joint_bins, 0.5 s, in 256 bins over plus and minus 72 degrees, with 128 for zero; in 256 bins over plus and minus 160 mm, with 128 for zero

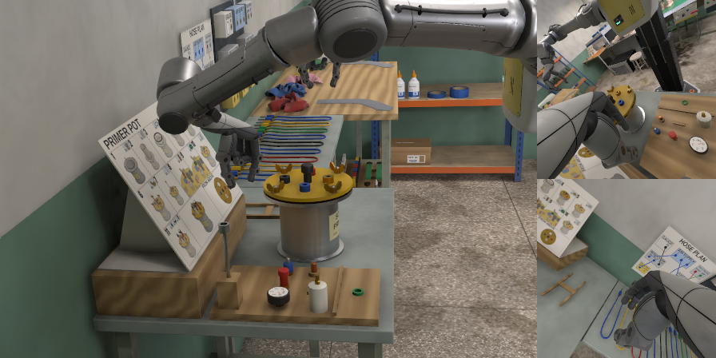R joints 70 95 -71 114 -105 52 -136, 563 -372 302, 0 0 -100, 100 1 0, 44, tips 14 20 134, 26 81 135, 7 81 136, -11 44 71. L joints 94 50 -124 57 -18 82 51, 660 243 245, 0 0 -100, 63 78 0, 18, tips 15 -27 134, 16 -74 135, 7 -47 80, -11 -43 71. Torso joints 812. Base. Camera 365 1463 687, 18 -92 -34, -98 -17 -6

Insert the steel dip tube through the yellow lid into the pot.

128 128 128 128 128 128 128 110 128 128 128 128 128 128 128 128 128 128 128 128 118 129 132 108 128 136 126 44 128 128 128 128 128 128 128 128 128 128 128 128 128 128 128 128
